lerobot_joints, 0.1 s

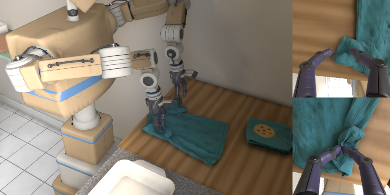R joints 105 -13 -113 88 -64 2 -81, 373 15 936, 20 5 -98, 6 -100 -4, 0, tips 0 -8 146, 0 8 148. L joints 110 23 -117 115 -67 -4 -90, 394 207 958, 21 4 -98, 2 -100 -3, 37, tips 0 27 146, 0 -27 147. Torso joints 543. Base. Camera 693 -826 1720, -34 74 -58, 91 42 0
{"right_j1.pos": 104.7, "right_j2.pos": -13.5, "right_j3.pos": -113.0, "right_j4.pos": 88.3, "right_j5.pos": -63.6, "right_j6.pos": 2.0, "right_j7.pos": -80.7, "right_grip.pos": 0, "right_thumb_x.pos": 0.0, "right_thumb_y.pos": -8.0, "right_thumb_z.pos": 145.9, "right_index_x.pos": 0.0, "right_index_y.pos": 7.9, "right_index_z.pos": 147.8, "left_j1.pos": 110.4, "left_j2.pos": 23.5, "left_j3.pos": -117.2, "left_j4.pos": 115.2, "left_j5.pos": -67.4, "left_j6.pos": -3.8, "left_j7.pos": -89.7, "left_grip.pos": 30, "left_thumb_x.pos": 0.0, "left_thumb_y.pos": 27.4, "left_thumb_z.pos": 145.7, "left_index_x.pos": 0.0, "left_index_y.pos": -26.5, "left_index_z.pos": 146.6, "t1.pos": 542.8, "forward.pos": 0.0, "left.pos": 0.0, "turn_left.pos": 0.0}

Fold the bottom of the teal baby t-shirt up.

{"right_j1.pos": 103.7, "right_j2.pos": -12.6, "right_j3.pos": -113.4, "right_j4.pos": 89.0, "right_j5.pos": -62.3, "right_j6.pos": 0.7, "right_j7.pos": -81.1, "right_grip.pos": 0, "right_thumb_x.pos": 0.0, "right_thumb_y.pos": 26.0, "right_thumb_z.pos": 123.0, "right_index_x.pos": 0.0, "right_index_y.pos": -39.4, "right_index_z.pos": 107.9, "left_j1.pos": 108.2, "left_j2.pos": 25.0, "left_j3.pos": -117.9, "left_j4.pos": 114.9, "left_j5.pos": -65.5, "left_j6.pos": -6.2, "left_j7.pos": -90.4, "left_grip.pos": 30, "left_thumb_x.pos": 0.0, "left_thumb_y.pos": 26.7, "left_thumb_z.pos": 146.1, "left_index_x.pos": 0.0, "left_index_y.pos": -26.8, "left_index_z.pos": 146.7, "t1.pos": 542.8, "forward.pos": 0.0, "left.pos": -0.1, "turn_left.pos": 0.0}
